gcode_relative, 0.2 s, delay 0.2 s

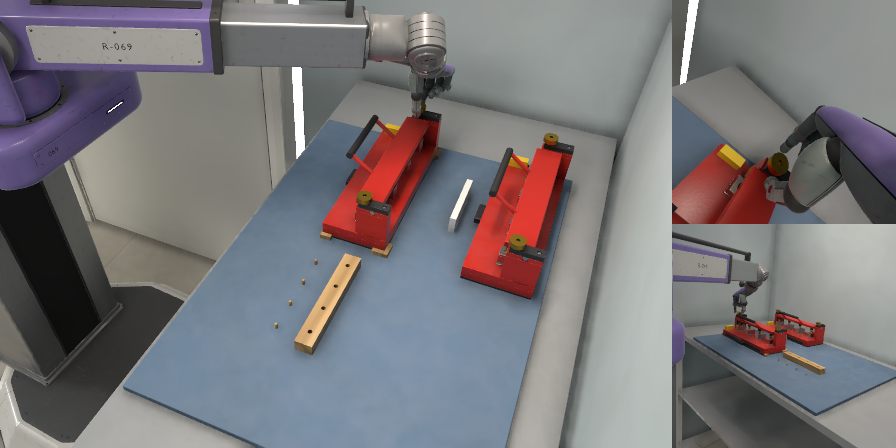R 606 468 128, 0 0 -100, -15 99 0, 18, tips 15 22 122, 15 73 123, 6 36 87, -8 31 78, -18 32 70. Base. Camera 943 -554 820, -33 64 -69, 89 46 0

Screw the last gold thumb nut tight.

G91 G1 X0.3 Y-0.4 Z-0.2 A-0.1 B0.0 C-0.4 S11.4
M100 (thumb) 0.0 3.0 0.0
M100 (index) 0.0 -3.0 0.0
